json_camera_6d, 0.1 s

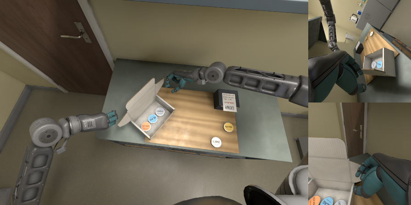R 84 -75 680, -45 61 66, -63 -73 25, 24, tips 15 27 124, 24 66 126, 6 66 125, -10 40 66. L -198 68 582, 11 -16 98, -99 2 12, 25, tips 15 -27 124, 21 -67 126, 4 -67 125, -12 -67 122. Base. Camera 816, 0 -37 -93
{"right": {"position": [0.084, -0.075, 0.680], "rotation": [-0.632, 0.303, -0.713, -0.632, -0.735, 0.248], "gripper": 0.024, "thumb": [0.015, 0.027, 0.124], "index": [0.024, 0.066, 0.126], "middle": [0.006, 0.066, 0.125], "ring": [-0.010, 0.040, 0.066]}, "left": {"position": [-0.198, 0.068, 0.582], "rotation": [0.043, 0.986, 0.160, -0.992, 0.024, 0.120], "gripper": 0.025, "thumb": [0.015, -0.027, 0.124], "index": [0.021, -0.067, 0.126], "middle": [0.004, -0.067, 0.125], "ring": [-0.012, -0.067, 0.122]}, "base": [0.000, 0.000, 0.000]}

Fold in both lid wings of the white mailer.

{"right": {"position": [0.090, -0.099, 0.686], "rotation": [-0.593, 0.256, -0.764, -0.643, -0.721, 0.257], "gripper": 0.025, "thumb": [0.015, 0.026, 0.124], "index": [0.024, 0.067, 0.126], "middle": [0.006, 0.067, 0.125], "ring": [-0.010, 0.040, 0.066]}, "left": {"position": [-0.193, 0.078, 0.584], "rotation": [-0.167, 0.964, 0.206, -0.965, -0.203, 0.167], "gripper": 0.024, "thumb": [0.015, -0.027, 0.124], "index": [0.021, -0.067, 0.126], "middle": [0.004, -0.067, 0.124], "ring": [-0.012, -0.067, 0.122]}, "base": [0.000, 0.000, 0.000]}
